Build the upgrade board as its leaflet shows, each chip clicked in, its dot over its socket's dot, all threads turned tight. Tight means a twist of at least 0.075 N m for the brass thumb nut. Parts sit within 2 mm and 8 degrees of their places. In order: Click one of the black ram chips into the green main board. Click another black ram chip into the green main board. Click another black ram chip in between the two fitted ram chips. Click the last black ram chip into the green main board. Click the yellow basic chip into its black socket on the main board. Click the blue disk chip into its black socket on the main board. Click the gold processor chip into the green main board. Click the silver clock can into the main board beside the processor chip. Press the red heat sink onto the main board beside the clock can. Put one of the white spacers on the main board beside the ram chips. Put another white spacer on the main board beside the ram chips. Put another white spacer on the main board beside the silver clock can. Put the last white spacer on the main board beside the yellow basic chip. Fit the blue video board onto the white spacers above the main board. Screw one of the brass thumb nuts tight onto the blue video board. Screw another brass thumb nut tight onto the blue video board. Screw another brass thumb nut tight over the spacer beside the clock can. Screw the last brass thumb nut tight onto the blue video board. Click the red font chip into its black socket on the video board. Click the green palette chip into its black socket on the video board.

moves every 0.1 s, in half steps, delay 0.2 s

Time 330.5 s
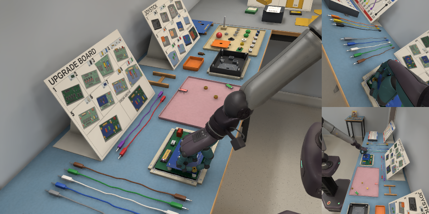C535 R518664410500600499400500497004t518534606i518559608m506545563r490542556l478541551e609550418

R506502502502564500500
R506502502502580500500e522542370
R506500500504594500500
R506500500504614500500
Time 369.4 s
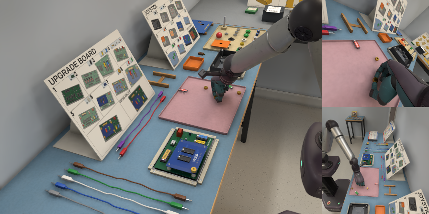C535 R550671514500600500487500599005t517531606i518559608m506543574r490540566l479539560e584561427

Rt501504498i501495498m500500497r500500497
Rm500500497r500500497l501501498
Rt500503499m500500497l500500498
Rm500500497r500500497l500500498
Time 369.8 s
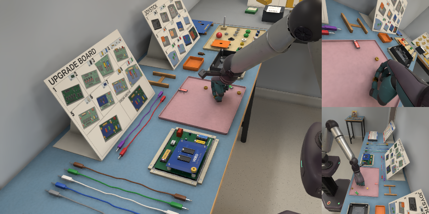C535 R550671514500600500487500599003t518533606i519559607m506544570r490540563l479539557e584561427

Rm500500497r500500497l500500498
R502494502
R502482500m500500497r500501497l500501498
R498466494
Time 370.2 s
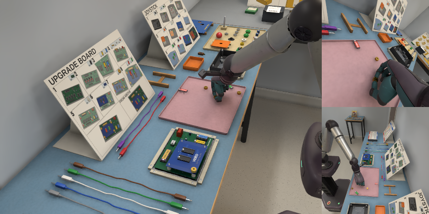C535 R550671514500600500488500599003t518533606i519559608m506544566r490540559l479540554e584561427

R491452479
R479444455m500501498r500501499l500501499
R465442426
R454448403
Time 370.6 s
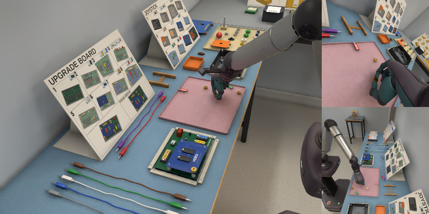C535 R549666512500600500488500599003t518533606i519559608m506544564r490541557l478540552e589558423

R445456385r499501499l500501499
R440466377
R438472374
R438478374
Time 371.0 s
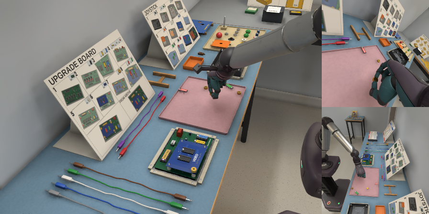C535 R540657494500600500488500599003t518533606i519559608m506545563r490542556l478542551e595557411

R440482373500500500500
R438486372
R440490371
R438494372
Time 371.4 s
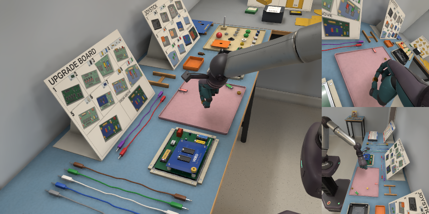C535 R530654474500600500488500599003t518533606i519559608m506545563r490542556l478542551e598560399

R438496372
R438500372
R438502372
R438506372
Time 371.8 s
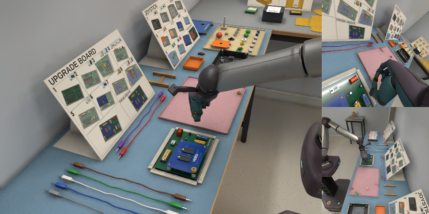C535 R521653455500600500488500599003t518533606i519559608m506545563r490542556l478542551e598564390

R438508372
R440514375
R445518385
R454524405
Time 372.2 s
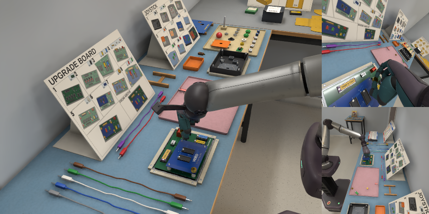C535 R509655432500600500488500599003t518533606i519559608m506545563r490542556l478542551e595571383

R466530430
R479530455
R491526477
R500518492
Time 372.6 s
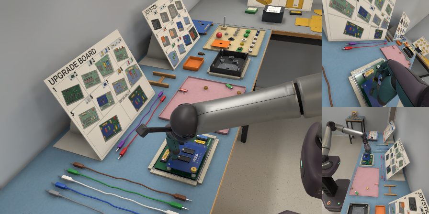C535 R502659419500600500488500599003t518533606i519559608m506545563r490542556l478542551e591578378

hold
hold
hold
hold
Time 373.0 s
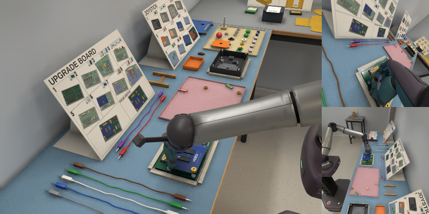C535 R502662417500600500488500599003t518533606i519559608m506545563r490542556l478542551e590579378

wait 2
R502500500
R500502500
R500504500
hold
R502504502
Rt499503498r500501500
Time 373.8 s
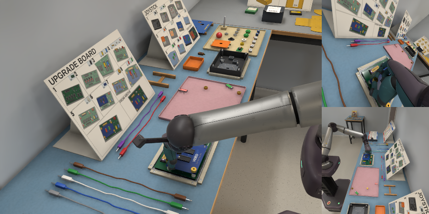C535 R501662417500600500487500599003t518533606i519559608m506545563r490542556l478542551e590579378

R504504502
hold
R502502500
R502502500
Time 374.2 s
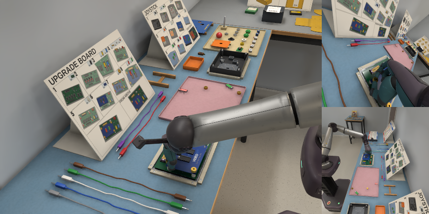C535 R501663417500600500487500599003t518534606i519559608m506545563r490543556l478542551e590580378

hold
hold
hold
hold
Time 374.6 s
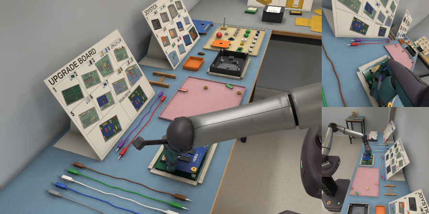C535 R501664417500600500487500599003t517534606i519559608m506545563r490543556l478542551e590580377

hold
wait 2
Rt500501499i500497499
Rt500499500i500499500
Rt500498500i500502500
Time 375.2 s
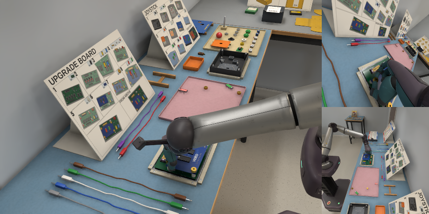C535 R501664417500600500487500599003t518534606i518559608m506545563r490543556l478542551e590580377

Rt500495502i500504500
Rt500496500i500504499
Ri500504500m500500501
R502500502m500499505r500498503l500500503
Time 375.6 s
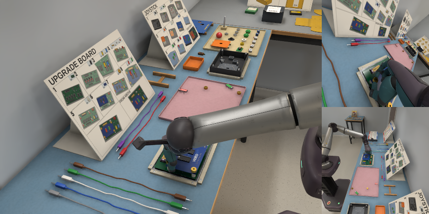C535 R501664417500600500487500599009t517529607i518563608m506545563r490543556l478542551e590580377

Ri499502500m500500506r500498506l501498505
Rm500500506r500499505l501497506
R504498500m500500506r500500503l500499503
R504498500500488500500m500499505r500500502l500500502
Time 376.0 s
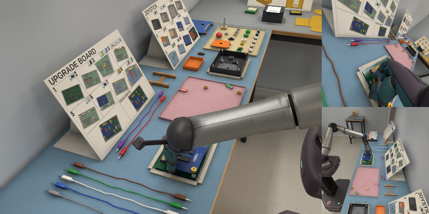C535 R501664417500600500487500599011t518529606i518565608m506544569r490541561l478540556e590580377

R502498500500466500500r500500502l500500502
R502498502500434500500m500500502r500500502
R500498504500404500500r500500502
R502498504500382500500r500500502l501500501
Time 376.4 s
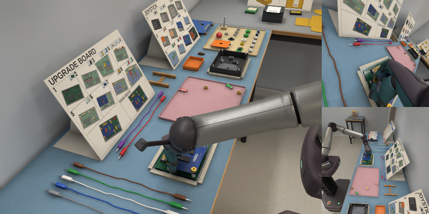C535 R501664417500600500473500596011t518529606i517566608m506543573r490541563l478540558e592577379

R502500504500370500500
R502500502500374502500
R500498500500390502500r500499501l500499501
R500494500500404502500e495448639
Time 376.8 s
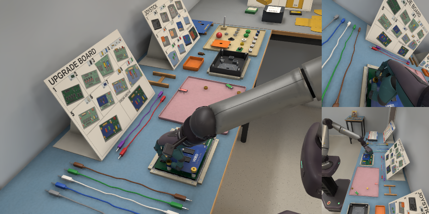C535 R501665418501600500414501551011t518529606i517566608m506544574r490541565l479540559e597563394

R500494500498414502500e488462637
R500494500498422502500
R498494502498426502500e483484639
R498494502498430502500
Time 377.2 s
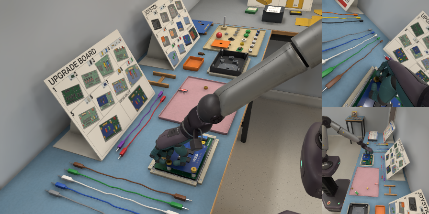C535 R501665418501600500401501511011t518529606i517566608m506544574r490540566l478539560e596556416

R498494502498428502500e480506631
R500494500498420500500
R500494498498412500500e472528630
R498494498496400500500t500505501i501495500
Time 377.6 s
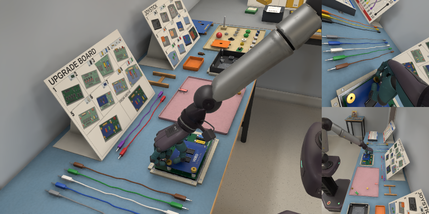C535 R501664418501600502404501471011t518529606i517566608m506544574r490540566l478539560e593556437

R498494498496386500500
R498494500494374500500t500504500i501495500e439572608
R500496500496368500500t500498500i500495500
R500496500496374500500i500495500
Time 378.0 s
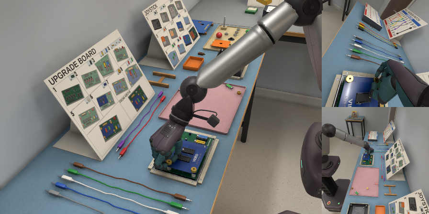C535 R500664417500600502438502422006t518531607i518561608m506544574r490540566l478539560e586563456

R502498500496392498500i500495500
R502498502498434498500t500501499i500499499
R504500504498492498500t500505498i501497498m500500499r500500499l501501499
R504500504500550500500t500507497i501495496m500500497r500500497l501500497
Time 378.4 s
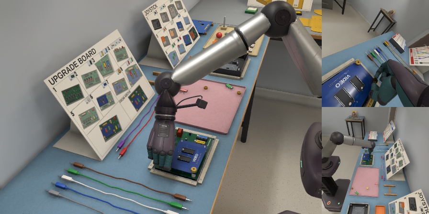C535 R500664417500600500495500400006t518529607i518558609m506544574r490540566l478539560e576575463

R504498506500598500500t500507497i501493496
R504498504500626500500t501506497i501492496m500500497r500500497l501500497
R506498504500640500500m500500497r500500497l501500497
R506500504500634500500m500500497
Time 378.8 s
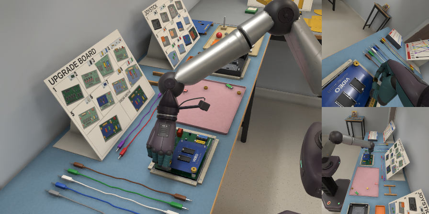C535 R500664417500600501449501414003t517533606i518558608m506544571r490540563l479539556e583567461

R506498504500618502500m500500497r500500497l500500498
R506498504498600502500t501505498m500500497r500501497l500500498
R506498502500590502500e532472372
R504498502500582502500m500500497r500501498l500501498
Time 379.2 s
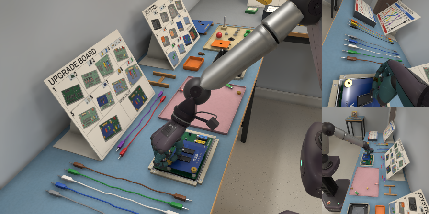C535 R500664418501600501410501457003t517533606i518558608m507544567r490540560l479539554e591557444

R504498502500576502500e524492364
R504498502500572502500
R504498500500572502500m500501498r500501499l500501499e520512365
R506498500500580502500e519524357
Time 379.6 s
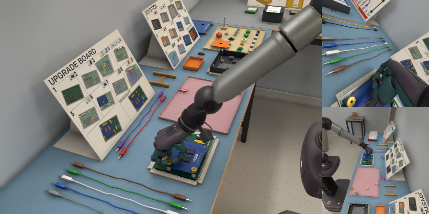C535 R501664418501600500400501503003t518533606i518558608m507544564r490541558l479540552e595555423

R506498500502590502500
R504498500502600502500r499501499l500501499
R504496500502616502500e502574346
R504496498502630502500
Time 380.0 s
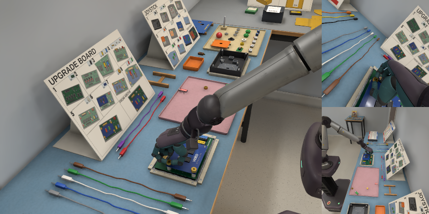C535 R501664418501600499410501543003t518534606i518558608m507545563r490542557l478541551e598560400

R504496498504640502500
R504496496504642502500t500504498i501494498r500501500
R504496496504626502500t500501499i500498499
R502498496502598500500t500499500i500501500r500499500
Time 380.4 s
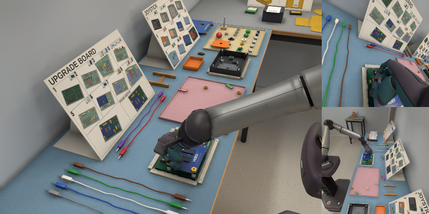C535 R501664418500600500471500596003t518533606i518558608m507545563r490543556l478542551e594574380

R502498498500542500500t501497500i500503499r500499500
R502498500500484500500t500495500i499504499
R502498502500428500500
R502498504500390500500t500498500i500504500m500500502r500500501l500499501
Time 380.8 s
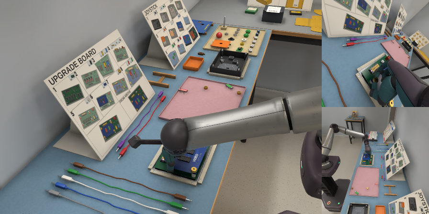C535 R501664417500600500495500600008t518530606i518561608m507545563r490542556l478542551e588582377

R502498504500368500500m500499506r500498503
R502498502500360500500r500499506l500499504
R502500502500368500500m500500506l501499503
R500498500498380502500m500500506r500500503l501499506
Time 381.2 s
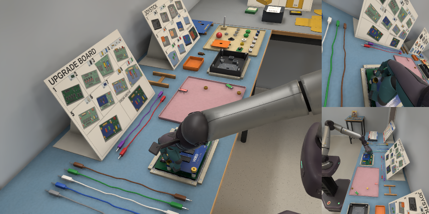C535 R501664418501600500429501570011t518528606i518565608m507544568r490540560l478540553e597568386

R500498500498392502500r500500502e494438655
R498494500498406504500r500500502l501499504
R498492500498418504500r500500502l500500502e487470641
R500492500498426504500m500500501r500500502e486482637
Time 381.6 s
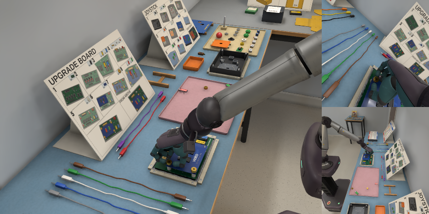C535 R501665418502600500402502518011t518528606i518565608m507544573r490540564l479539558e596557410

R500494500498430502500r500500502l500500501e484494633
R500494502498428502500
R498494502498424502500e478514632
R498494500498422502500
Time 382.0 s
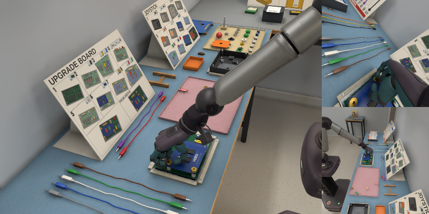C535 R501665418501600501401501483011t518528606i518565608m507544574r490540566l478539560e594555431

R498494498498410500500t500505500i500495500
R498494498496392500500
R498494500496374500500i500495500
R498494500496362500500t499500500i501495500
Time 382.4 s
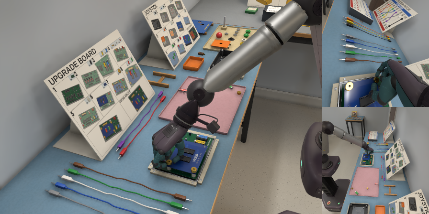C535 R501664417501600502421502439007t518531607i518562608m507544574r490540566l479539560e589560450

R498494502496366502500t500497500i501495500
R500498502498384500500i501495500
R502498504498414500500t500502499i500499499
R504500504500448498500t500506498i500497497m500500498r500500499l500500499
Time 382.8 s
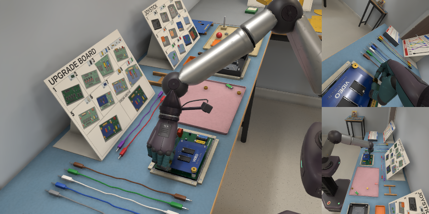C535 R500664417499600500488500401007t518529607i519558609m507544574r490540566l479539560e578573464

Rt500508497i501494496m500500497r500500497l501500497
Rt500507497i501493496
Ri501491496m500500497r500500497
Ri502491496m500500497r500500497l501501497
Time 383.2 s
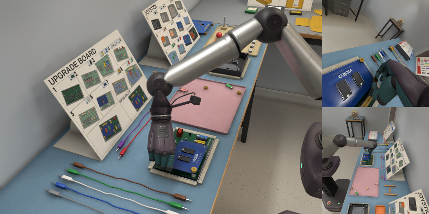C535 R500664417500600500504500400004t518533606i518559608m507544572r490540563l479539557e574578465

R504498502500504500500i502492496m500500497
R502500502500522500500m500500497r500500497
R504500502500550500500i501492496m500500497r500501497l500500498
R504500504500586500500
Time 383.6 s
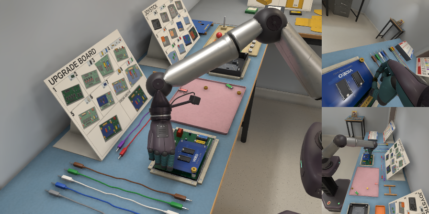C535 R500664417500600500499500400003t518533606i519559608m507544568r490540560l479540554e574577465

R504500504500614500500m500500497r500501497l500500498
R504500504500634500500
R506500504500640500500
R506500504500628502500m500501498r500501499l500501499
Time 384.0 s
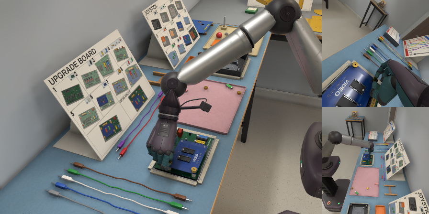C535 R500664417501600501442501418003t517533606i518559608m507544565r490541557l479540552e584567461

R506500504500610502500
R506500504500594502500
R504498502500584502500r499501499l500501499e528472368
R504498502500578502500
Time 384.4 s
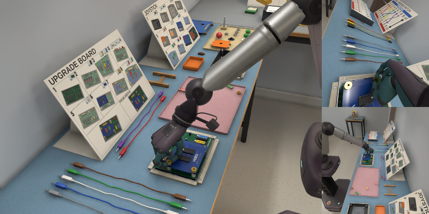C535 R500664418501600500406501466003t517533606i518558608m507545563r490542556l478541551e592557443

R504498502500574502500e522494364
R504498502500572502500e522504364
R504498500500574502500e520514365
R506498500502582502500e519528355
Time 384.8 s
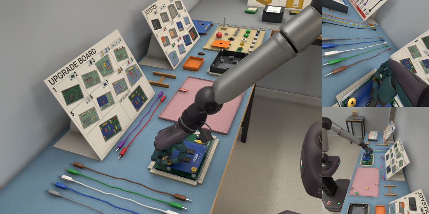C535 R501664418501600499400501506003t517534606i518558608m507545563r490543556l478542551e595555422

R504498500502592502500
R504496500502606502500
R504496500502622502500e499576350
R504496498502634502500
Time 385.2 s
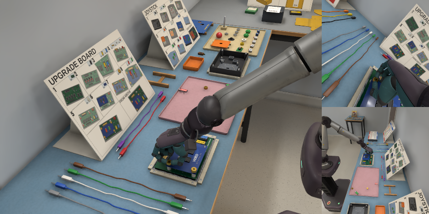C535 R501664418501600499412502547003t517534606i518558608m507545563r490543556l478542551e597560399

R504496498504642502500
R504496496504638502500t501503499i501495498
R504496496502620502500t500501500i500499500
R502498498502582500500t500498500i500502500
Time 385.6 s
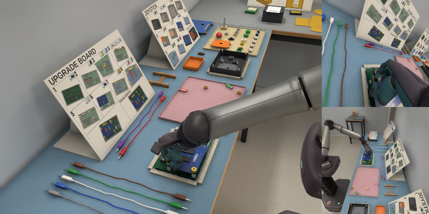C535 R502664417500600500476500597004t517533606i518558608m507545563r490543556l478542551e593575381

R502498500500524500500t500496500i500503499
R502498502500466500500t500495501i499504499
R502498504500414500500t500496500
R502498502500382500500t500499499i499504500m500499504r500498502l500499501
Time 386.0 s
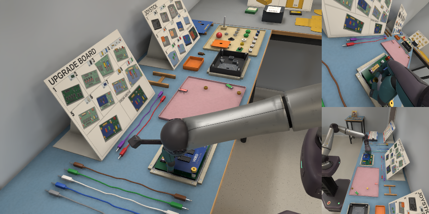C535 R501664417500600500487500599010t517529607i518562608m507545563r490543556l478542551e588580378

R502498502500364500500t500501499i500502500m500498507r500498506l501498505
R500500502498362500500m500498508r500498505l500499504
R502500500498372502500m500500506r500502505l501498504
R500498500498382502500m499501504r500500505l501499504
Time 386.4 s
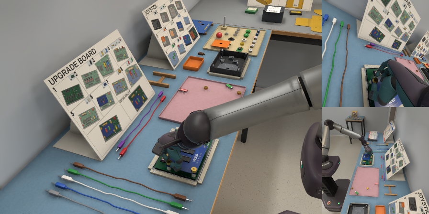C535 R501664418502600500425501566010t517529606i518565608m507543570r490540561l478540555e597566389

R500496498500396504500m499501503l501499504e495446647
R498492500500410504500r500499503e489462641
R498492500498422504500e488476635
R500494502498428502500r500500501l500500501e484488635
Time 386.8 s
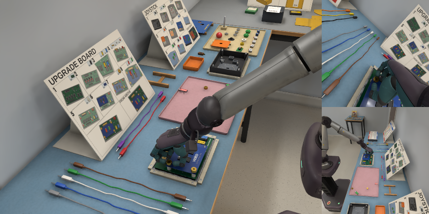C535 R501665418501600500402501520010t517529606i518565608m506544573r490541565l479539559e596556412

R500494502498430502500
R500494502498426502500e480508637
R498492500498424502500
R498494500498420500500t500502500i500497500
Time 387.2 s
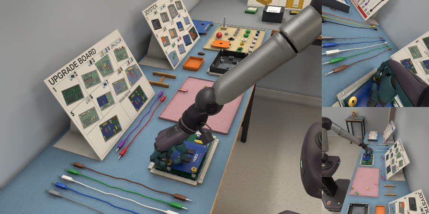C535 R501665418501600501402501480010t517529606i518565608m506544574r490541566l478539560e594555433

R498494498496406500500t500505500i500495500
R498494498496386500500i500495500
R498494500496368500500i500495500e437580622
R498494500496360500500t500497500i501495500
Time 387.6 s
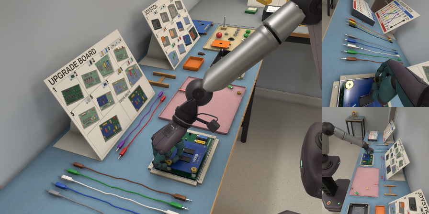C535 R501665417501600502424502435006t517532606i518562608m506544574r490541566l478539560e589561454

R498496500496370500500i501494500
R500498500496392500500i501497499
R502498502498442500500t500504499i500498498
R504498504498500498500t501507498i501496496m500500498r500500497l501501498
